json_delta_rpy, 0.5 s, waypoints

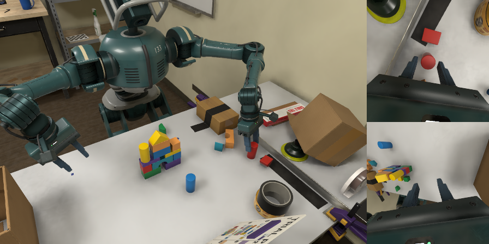R 448 -363 235, -5 32 -95, 17 -93 -32, 46. L 537 244 64, 24 8 -97, 30 -95 0, 50. Base. Camera 999 -353 744, -67 41 -63, 52 85 0

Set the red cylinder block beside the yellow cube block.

{"right": {"position": {"x": 0.1, "y": -0.2, "z": 0.1}}, "left": {"position": {"x": 9.8, "y": 3.8, "z": -36.4}, "rotation": {"roll": 0.0, "pitch": -0.2, "yaw": 0.4}}, "base": {"forward": -0.1, "left": 0.0, "turn_left": 0.0}}
